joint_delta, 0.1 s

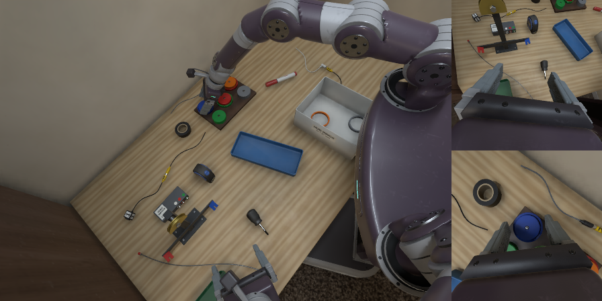R joints 10 81 -3 67 59 16 95, 662 -239 46, 47 16 -87, 34 -94 1, 72. L joints 44 23 26 118 75 45 16, 379 283 221, 46 -50 -73, -76 -65 -3, 94. Torso joints 794. Base. Camera 321 277 842, 23 -38 -90, -96 -26 -14

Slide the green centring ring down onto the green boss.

R505470510525514501481500 B500500500
